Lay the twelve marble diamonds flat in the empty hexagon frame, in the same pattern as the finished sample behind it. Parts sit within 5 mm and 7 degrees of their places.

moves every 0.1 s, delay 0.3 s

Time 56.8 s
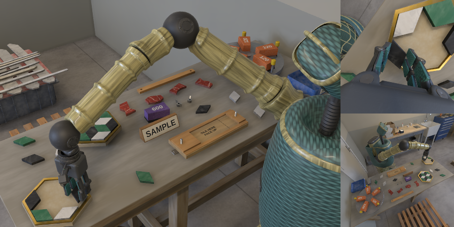C538 R426746465500600501409500541041e510643537

R501503501
hold
hold
hold
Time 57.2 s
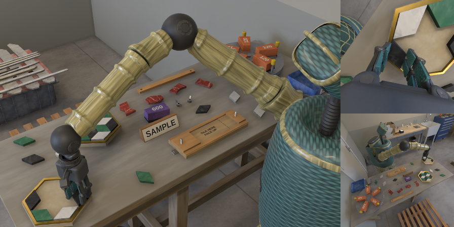C538 R427749465500600501409500541041e510644537

R501500500500501500510
hold
hold
hold
R500494500
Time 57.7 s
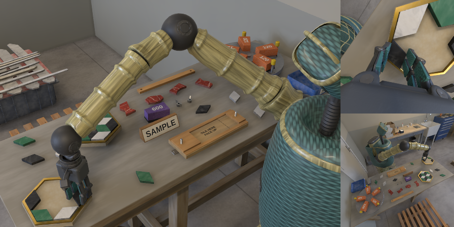C538 R427749465500600501409500542042e510643537

R501486500
R510479504500497501500
R524476512500492500500
R536479518500487500513e521482533
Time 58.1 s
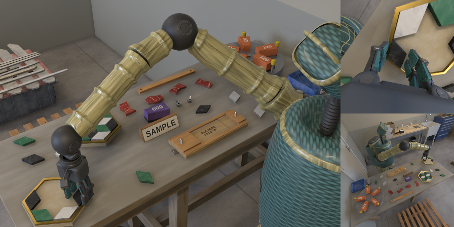C538 R427748465500600501409500542052e510643537

R542487522499484500500
R546495524499482499500
R548498524500481499500
R548499524501481499500
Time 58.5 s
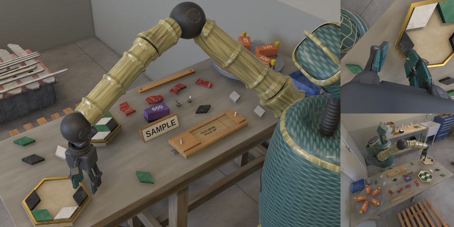C538 R436739470499600501405499531058e517636545

R548500524500482499500e524495538
R547502523500482499500e523499539
R545505523500482499500e522501536
R536509518500483499500e515504528
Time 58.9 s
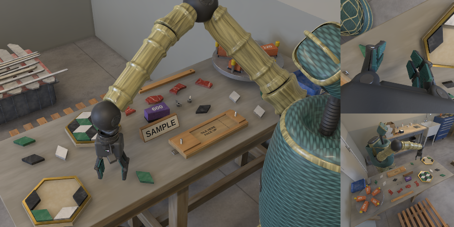C538 R457738480499600500400499504065e529630562

R524515511500486499500e505507518
R512515506501491499500e499507509
hold
hold
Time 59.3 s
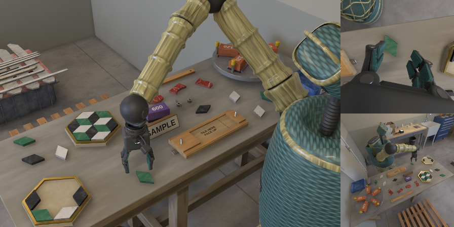C538 R476740489499600500403499478065e538630577

hold
R500500500
R500506499500498500489
R501516498500495500500
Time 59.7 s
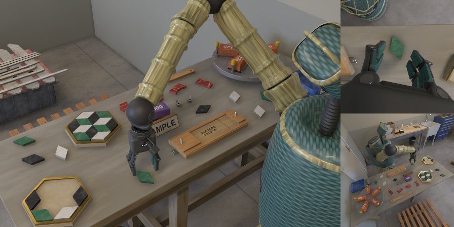C538 R479743490500600500405500470065e538631579

R501522499500495500500
R501521499
R501514499
R501508499
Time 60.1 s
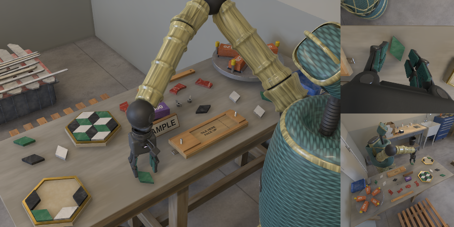C538 R479748490500600501406500466054e535634578

R500504500
hold
hold
R500499500500500500483
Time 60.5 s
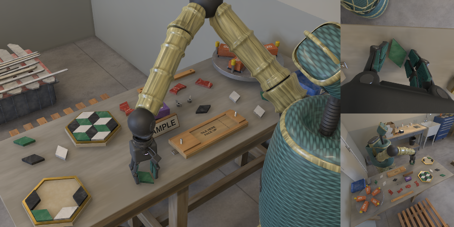C538 R479753490500600500406500465054e534635577

hold
hold
hold
R500499499
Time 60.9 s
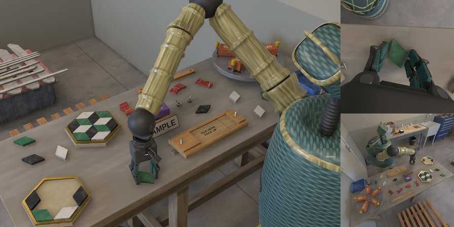C538 R479754490500600500406500465053e533635577

R500492499
R500485500e506498506
R501488500e504499506
Re501500502
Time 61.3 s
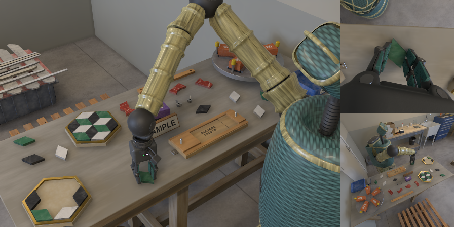C538 R479753490500600500406500465041e533635577

hold
R500499499
hold
hold
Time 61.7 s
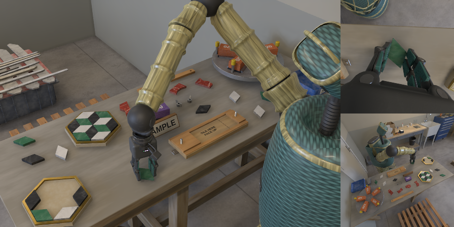C538 R479750490500600500406500465041e535634579

R498492500500498500500
R495483499500497500500
R485476497500497500500
R473475495500496500500
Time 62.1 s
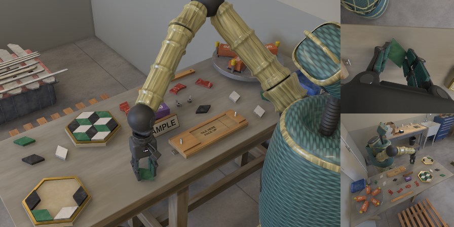C538 R479749490500600500407500464041e535634579

R461480493500495500500
R454487492500496500500e480512487
R452493492500496500500
R451497492500495500500
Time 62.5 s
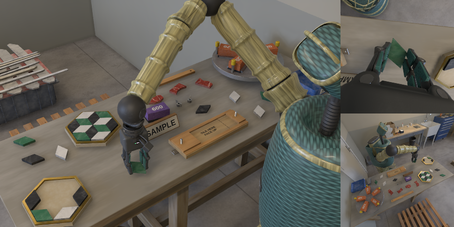C538 R468738488500600500409500458041e534634576

R451499492500495501500
R451500491500496501500e475518480
R450501492500496501500e475520479
R450503492500495501500e476520477
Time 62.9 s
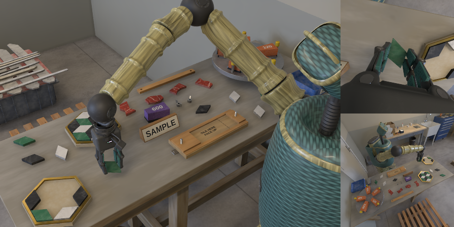C538 R449736486501600500412501452041e526639571

R454505492500495501500e477521477
R459509493500496501500e479521478
R471514495500497502500e484518485
R484516497500497502500
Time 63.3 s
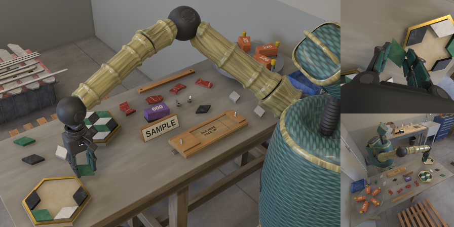C538 R427737483501600500416501446041e514648561

R494510499
hold
R500501500
hold
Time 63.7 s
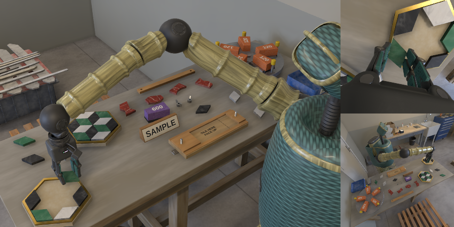C538 R416742481500600500418500442041e507656555

hold
hold
R501505499
R501511499
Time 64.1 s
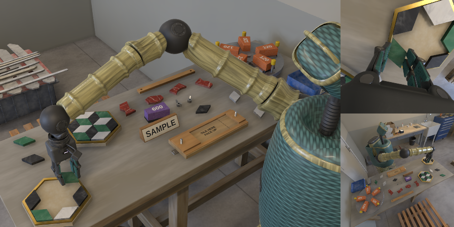C538 R416743481500600500418500442041e506656554

R501513500
R500511500
R500507500
R501504501
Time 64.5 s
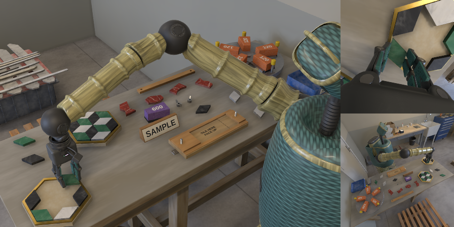C538 R416746481500600500418500442041e506657554

R501501501
R501500501
R500501500
hold
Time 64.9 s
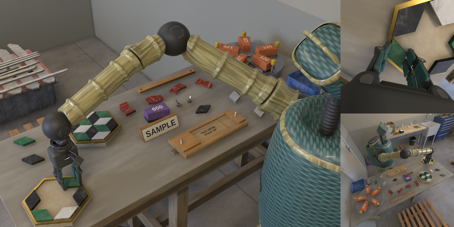C538 R416749481500600500418500442041e505658555

hold
R500501500500499499510
hold
R500500499500500500500
hold
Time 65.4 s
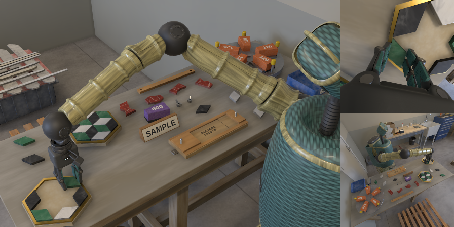C538 R416749481500600500418500442042e505658555

R500495500
R500490501
R498484505500503500500
R494479513500507500500
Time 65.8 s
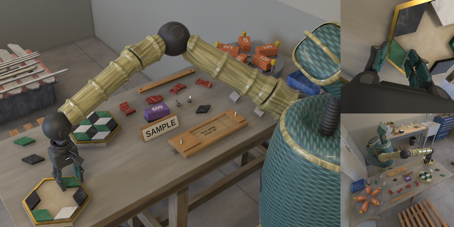C538 R416749481500600500419500442052e505658554

R489481524500511500513e505497510
R486488533500514500500
R484494538500516500500
R483496538500516500500
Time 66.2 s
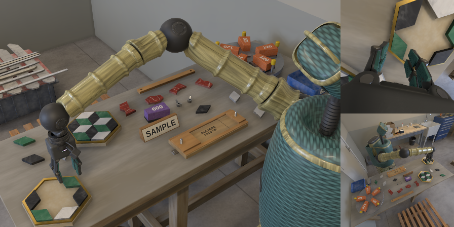C538 R414742485500600500415500448052e507656555

R483498539500516500500
R483500540500516500500e501506511
R483502538501516500500e500508510
R485504534501515500500
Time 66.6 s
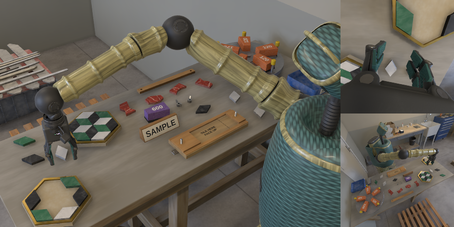C538 R408739502500600500405500469065e509656560

R489508526501514500500
R493511517500512501500
R496509508500508501500
hold
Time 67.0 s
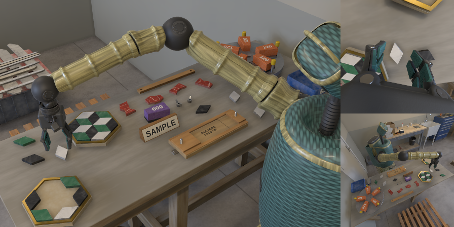C538 R401740518501600500400501493065e509659564

R500500499
hold
hold
R502511502500499500489
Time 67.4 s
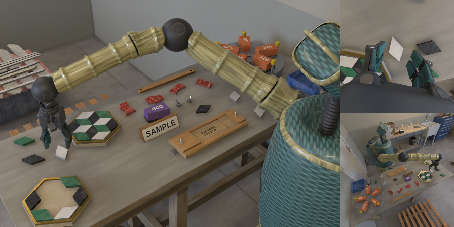C538 R399743521500600500400500503065e508660565

R503520503500497500500
R502523502
R500518501
R500511500
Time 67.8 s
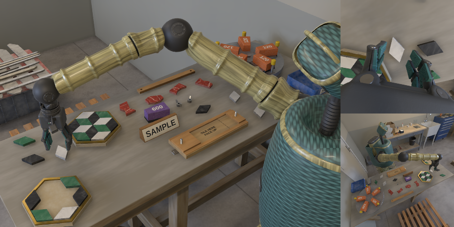C538 R400747522500600500400500502054e508661566

R500505499
hold
hold
R500500500500500500483
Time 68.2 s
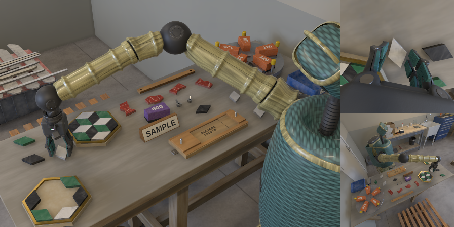C538 R400753522500600500400500500054e507664566

Re500503502
hold
hold
R500498499
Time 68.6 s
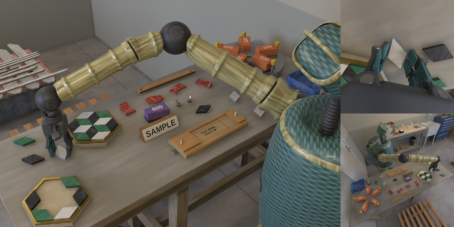C538 R400754522500600500400500500042e507664566

R500491499
R500485500
R501488500
hold
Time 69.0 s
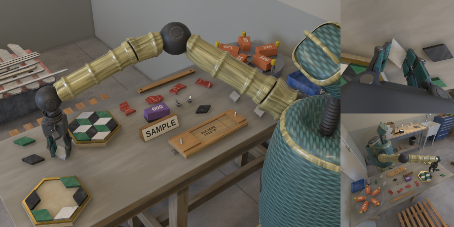C538 R400753522500600500400500500041e507665567

R500500500
hold
R500499499500501500500
R500496499500504500500
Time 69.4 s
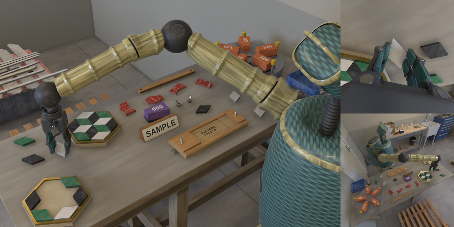C538 R400750523500600500400500500041e508663567

R500494500501509500500
R500490499501513500500
R500487496500516500500
R500486492500517500500e501493494
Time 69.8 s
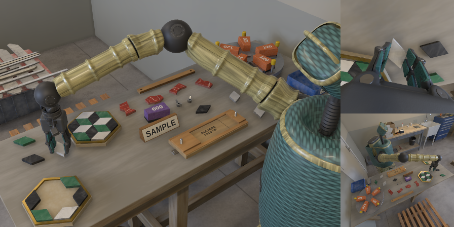C538 R400749522500600500400500505041e508662566

R500486488500517500500
R500488483500517500500
R499490478500517500500
R499493476500517500500
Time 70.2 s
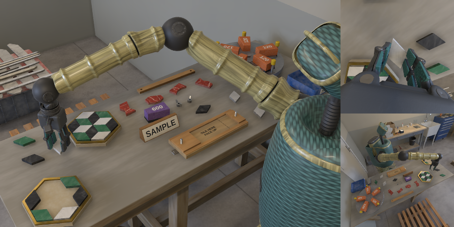C538 R400743519500600500405500532041e509658562

R499495475500517500500
R499496476500517500500
R499497475500516500500
R499499475500517500500e496498481
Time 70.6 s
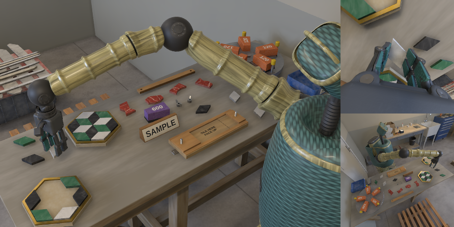C538 R400740511500600500415500553041e508655556

R499500475500517500500e496499481
R499500475500517500500e496498480
R500499475500517500500e497497479
R500499475500516500500e497498479
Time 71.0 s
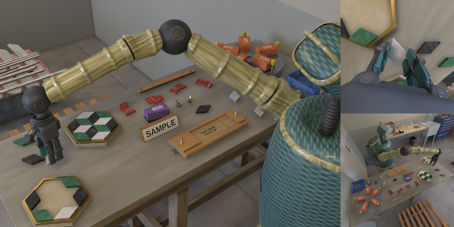C538 R399739500500600500432500573041e506653547

R499500476500517500500e497499479
R499502477500517500500e497500480
R499503480500517500500e498500482
R500505484500517501500e498499484
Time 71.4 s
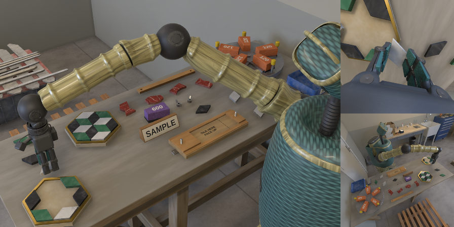C538 R398739489500600500453500588041e504652538

R500506487500516501500e499499487
R500507492500514500500e498502491
R500507496500511500500
R500504499500506500500
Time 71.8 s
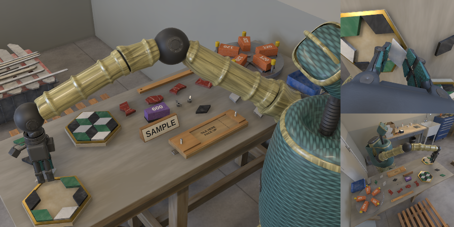C538 R398741480500600500480500598041e503652528

hold
R501499500
hold
R500501500
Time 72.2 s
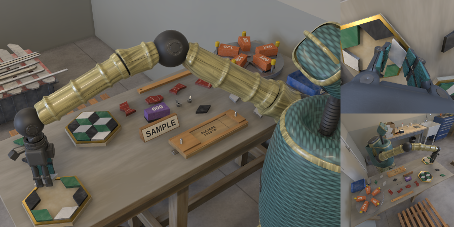C538 R397743479500600500491500600041e503653527

R500504501
R500509501
R500511501
R500510500
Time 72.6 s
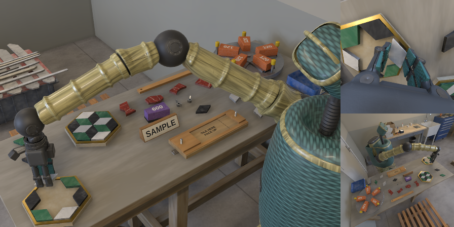C538 R398743479500600500490500600041e503653527

R500507500
R499504501
R499502501
hold
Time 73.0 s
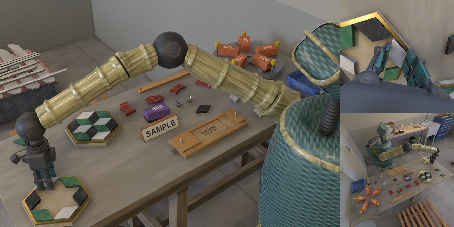C538 R398748479500600500490500600041e502654527

R500501500
R500500500
hold
hold
R500500500500500500510
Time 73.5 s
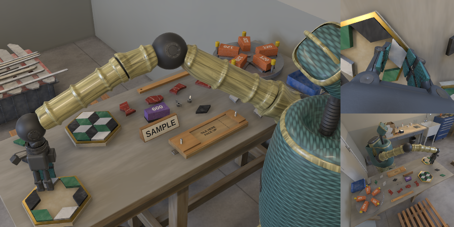C538 R397749480500600500490500600041e501655527

hold
hold
hold
R500496500
R500488500
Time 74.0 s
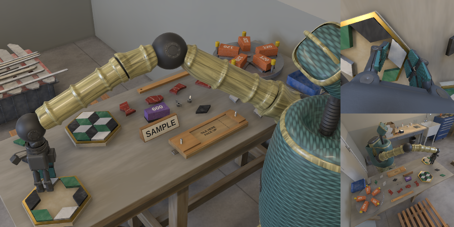C538 R397749480500600500490500600052e501655527

R496482506500497500500
R489479517500493500500
R481483528500490500513
R476490535500488500500
R475497537500487500500e488524512
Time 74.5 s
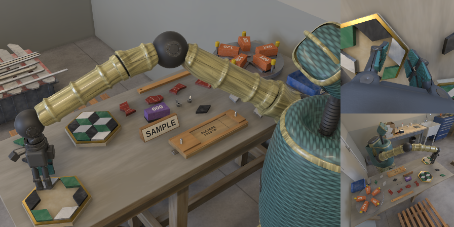C538 R396745481500600500489500599052e502654527

R474499538500487500500e488528511
R474501538500487500500
R476503535501487500500
R481506527501488501500
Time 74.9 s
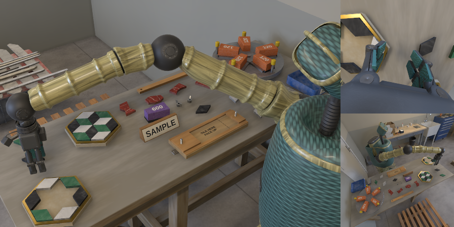C538 R387739495500600500471500596065e499660532

R487511518500490501500
R494510510500493500500
R498505503
hold
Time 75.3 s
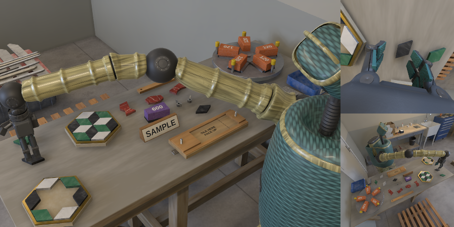C538 R376741511500600500452500587065e494675534

hold
hold
R500511501500499501489
R500520502
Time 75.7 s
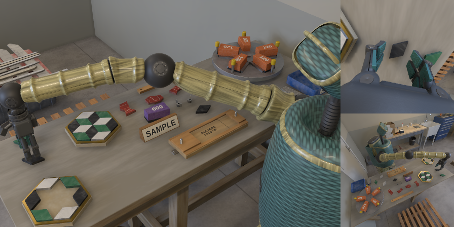C538 R375743513501600500448501585065e493677534

R500522502500499500500
R500518501
R500511500
R500505500
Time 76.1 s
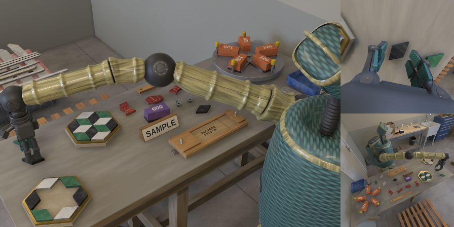C538 R375748514500600500447500585053e493678535

hold
hold
R501499500500500500483
hold
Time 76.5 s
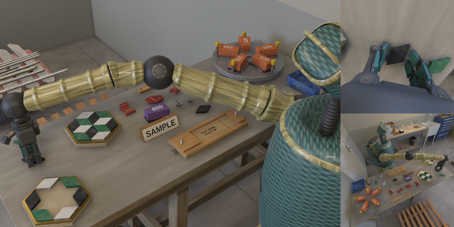C538 R375754514500600500447500585054e493680535

R500500500
hold
R500499500
R500492500
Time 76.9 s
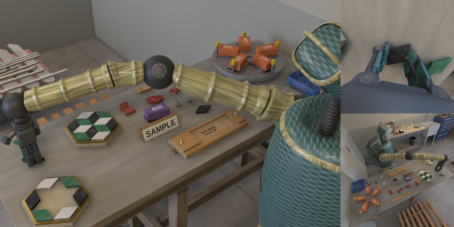C538 R376754514500600500447500584041e493680536

R500485500
R500487499
hold
hold
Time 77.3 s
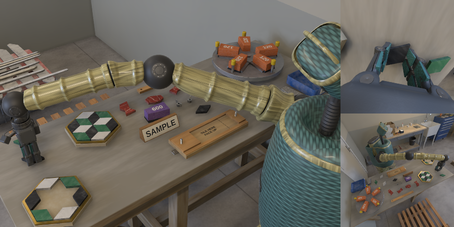C538 R375752514500600500447500585041e493679535

hold
R501495500500504500500
R501491499500509500500
R502488498500514500500
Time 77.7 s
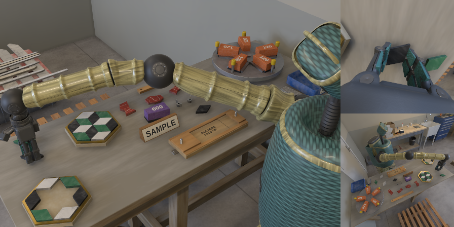C538 R375750514500600500447500585041e493678535

R503486496501517500500
R507485492501517500500e504487501
R511485488500517500500e505482503
R514487485500517500500
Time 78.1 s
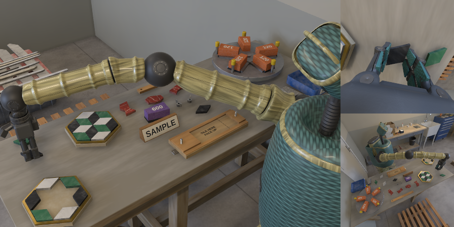C538 R376746513500600500461500592041e494676534

R516489481500518500500
R517492479500518499500
R518494479500517499500
R518496479500517500500
